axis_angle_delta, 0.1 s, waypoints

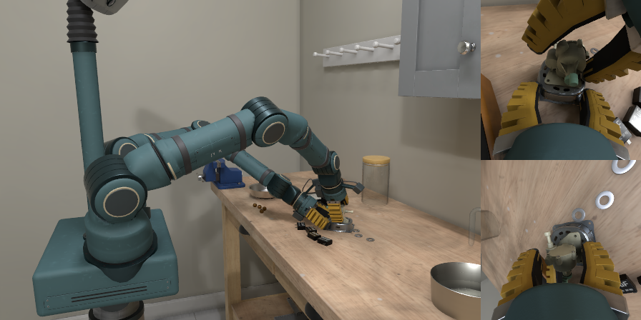R 737 74 60, 42 24 -88, -59 -66 -46, 57. L 708 103 18, 66 -54 -53, -63 -77 0, 58. Camera 89 -1055 473, 27 95 -19, 96 -28 -3

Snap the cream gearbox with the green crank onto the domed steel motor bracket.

right position: 0.0 -0.1 -0.1; rotation: 0.95 -0.21 0.23 0.3; gripper: 5.6
left position: 0.0 0.0 -0.3; rotation: 0.43 0.87 0.26 0.3; gripper: 6.1
